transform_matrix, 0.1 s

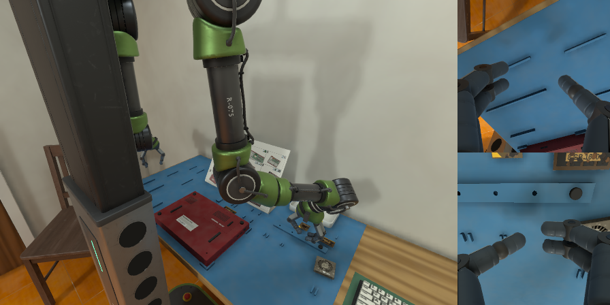R 368 -341 56, 0 5 -100, 8 -99 -5, 17, tips 0 -18 130, 12 16 131, -12 17 131. L 267 495 107, 0 1 -100, 86 -50 0, 61, tips 0 39 146, 12 -38 147, -12 -38 147. Base. Camera -247 -528 652, 68 61 -41, 67 -75 0
right matrix: 0.996 0.084 -0.001 0.368 0.084 -0.995 0.054 -0.341 0.004 -0.054 -0.999 0.056; gripper: 0.017; thumb: 0.000 -0.018 0.130; index: 0.012 0.016 0.131; middle: -0.012 0.017 0.131
left matrix: 0.503 0.864 -0.001 0.267 0.864 -0.503 0.007 0.495 0.006 -0.004 -1.000 0.107; gripper: 0.061; thumb: 0.000 0.039 0.146; index: 0.012 -0.038 0.147; middle: -0.012 -0.038 0.147
base: 0.000 0.000 0.000

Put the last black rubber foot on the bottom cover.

right matrix: 1.000 0.005 -0.003 0.399 0.005 -0.997 0.075 -0.391 -0.002 -0.075 -0.997 0.042; index: 0.012 0.017 0.131
left matrix: 0.503 0.864 -0.001 0.267 0.864 -0.503 0.006 0.495 0.005 -0.004 -1.000 0.107; gripper: 0.060; index: 0.012 -0.039 0.147; middle: -0.012 -0.039 0.147
